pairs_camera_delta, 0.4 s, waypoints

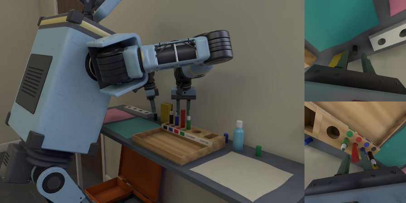R 145 50 1226, 3 92 39, -100 -1 9, 32. L 9 44 1501, 18 96 23, 1 -24 97, 38. Base. Camera 452, 0 -97 -23

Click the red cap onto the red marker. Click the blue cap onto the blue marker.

R: position x=+2 y=-35 z=-12 rotation rx=+0.0 ry=+0.5 rz=+0.1 | L: position x=+0 y=+0 z=+0
